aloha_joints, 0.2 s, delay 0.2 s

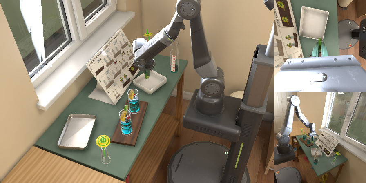R joints -13 26 109 -20 51 -60, 437 -38 170, -2 -28 -96, -100 7 0, 7. Torso joints 469. Base. Camera -104 1158 1220, 34 -66 -67, -91 -41 -6
[-0.225, 0.447, 1.910, -0.351, 0.896, -1.040, 0.07, 0.469, 0.000, 0.000, 0.000]

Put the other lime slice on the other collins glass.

[-0.433, 0.412, 1.802, -0.305, 1.043, -1.054, 0.04, 0.469, 0.000, 0.000, 0.000]
